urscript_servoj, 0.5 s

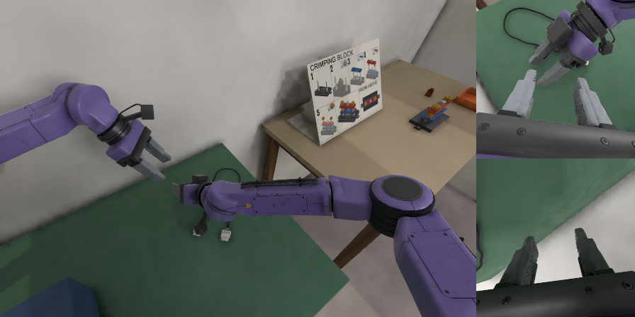R joints 80 9 76 94 15 43 -91, 502 197 55, 51 66 -55, -49 75 45, 51. L joints 120 70 64 110 100 84 -79, 472 226 183, 2 -50 -87, -100 -4 0, 51. Torso joints 677. Base. Camera 129 6 611, 67 5 -74, 8 -100 0
servoj([1.4043, 0.1554, 1.3315, 1.6469, 0.2614, 0.7564, -1.5835]) # right
rq_move(116) # right
servoj([2.0931, 1.2226, 1.1246, 1.9169, 1.7423, 1.4650, -1.3772]) # left
rq_move(116) # left
set_torso([0.677])
set_base([0.000, 0.000, 0.0000])

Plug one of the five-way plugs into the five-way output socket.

servoj([1.4223, 0.0556, 1.4730, 1.4068, 1.0353, 1.2648, -1.8094]) # right
set_base([0.000, 0.000, 0.0001])
